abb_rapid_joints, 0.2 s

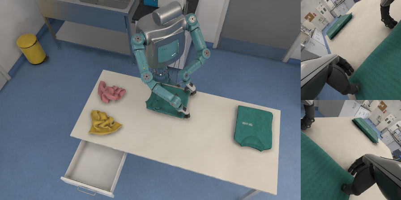R joints 71 17 -80 47 80 -49 -19, 611 -132 843, -12 -11 -99, 70 69 -16, 39, tips 15 19 124, 21 73 125, 4 73 125. L joints 54 8 -76 87 22 -104 108, 452 28 843, -12 -10 -99, -76 -63 16, 38, tips 15 -20 125, 21 -73 125, 4 -72 126. Torso joints 349. Base. Camera 1372 -771 2678, -47 22 -85, 47 88 -3
T_ROB_R: MoveAbsJ [71.0,17.4,-80.2,47.0,80.2,-49.3,-19.0], vmax, fine, tool0;
T_ROB_R: g_MoveTo 38.9;
T_ROB_R: Set_thumb [15.2,19.5,124.2];
T_ROB_R: Set_index [20.7,73.4,125.2];
T_ROB_R: Set_middle [3.8,73.4,125.3];
T_ROB_L: MoveAbsJ [53.7,7.6,-75.6,87.3,21.9,-103.9,108.1], vmax, fine, tool0;
T_ROB_L: g_MoveTo 37.7;
T_ROB_L: Set_thumb [15.3,-19.9,124.7];
T_ROB_L: Set_index [20.9,-73.4,125.2];
T_ROB_L: Set_middle [4.4,-71.6,125.7];
Set_torso [348.8];
Set_base [0.0,0.0,0.0];

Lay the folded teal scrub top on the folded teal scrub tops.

T_ROB_R: MoveAbsJ [70.7,18.3,-80.1,48.5,80.0,-48.8,-18.5], vmax, fine, tool0;
T_ROB_R: g_MoveTo 31.9;
T_ROB_R: Set_thumb [15.2,22.5,124.2];
T_ROB_R: Set_index [20.7,69.4,125.2];
T_ROB_R: Set_middle [3.8,68.4,125.3];
T_ROB_L: MoveAbsJ [53.6,7.2,-75.9,87.3,21.6,-104.4,108.4], vmax, fine, tool0;
T_ROB_L: g_MoveTo 28.7;
T_ROB_L: Set_thumb [15.3,-24.9,124.7];
T_ROB_L: Set_index [20.9,-69.4,126.1];
T_ROB_L: Set_middle [4.4,-65.6,125.7];
